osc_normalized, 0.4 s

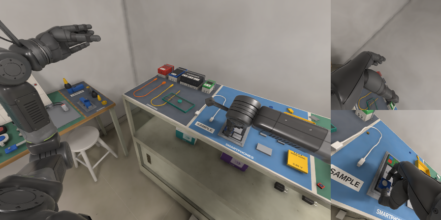R 530 -75 23, 3 -1 -100, 96 -28 3, 15, tips 17 26 107, 17 67 108, 6 45 64, -10 42 57, -22 41 52. L 412 407 375, 80 -60 -1, -59 -80 -4, 96, tips 15 12 123, 21 -106 124, 4 -106 125, -13 -107 122, -28 -104 102. Base. Head 22 40. Camera 71 34 466, 70 28 -65, 37 -93 0

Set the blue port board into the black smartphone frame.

[-0.006, -0.005, -0.023, -0.002, 0.023, 0.007, 1.00, 0.000, 0.000, 0.000, 0.000, 0.000, 0.000, 0.000, 0.000, 0.000, 0.000, 0.000, 0.000, 0.000, 0.000, 0.000, 0.000, 0.000, 0.000, 0.000, 0.000, 0.000, -1.00, 0.000, 0.000, 0.000, 0.000, 0.000, 0.000, 0.000, 0.000, 0.000, 0.000, 0.000, 0.000, 0.000, 0.000, 0.000, 0.000, 0.000, 0.000, 0.000, 0.000]
